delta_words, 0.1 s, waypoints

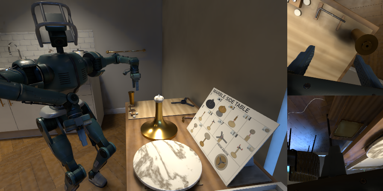R -279 437 587, 35 82 -46, 80 0 60, 0. L -79 383 1215, 1 100 0, -35 1 94, 78. Base. Camera 559, -1 35 94, 100 4 0

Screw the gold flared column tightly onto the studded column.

R right 0 tipnear 1 L left 43 down 24 away 62 tipaway 0 B500500500
